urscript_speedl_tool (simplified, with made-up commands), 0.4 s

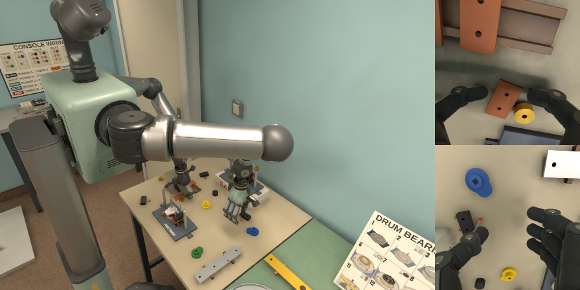R 87 837 807, -3 100 -3, -71 -5 -71, 48, tips 0 -34 145, 23 33 146, 0 32 147, -23 32 147. L -170 933 1032, 0 100 1, 76 0 -65, 44, tips 0 32 129, 23 -103 129, 0 -30 131, -23 -103 129. Base. Camera 939, 0 53 85, 100 0 0

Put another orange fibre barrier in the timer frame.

right: speedl(in_tool([0.000, 0.000, 0.000, 0.00, 0.00, 0.00]), a=5)
right: rq_move(157)
right: set_thumb([0.000, 0.000, 0.000])
right: set_index([0.000, 0.000, 0.000])
right: set_middle([0.000, 0.000, 0.000])
right: set_ring([0.000, 0.000, 0.000])
left: speedl(in_tool([-0.001, -0.001, 0.006, 0.00, 0.00, 0.00]), a=5)
left: rq_move(168)
left: set_thumb([0.000, 0.000, 0.000])
left: set_index([0.000, 0.000, 0.000])
left: set_middle([0.000, 0.000, 0.000])
left: set_ring([0.000, 0.000, 0.000])
set_base([0.000, 0.000, 0.000])
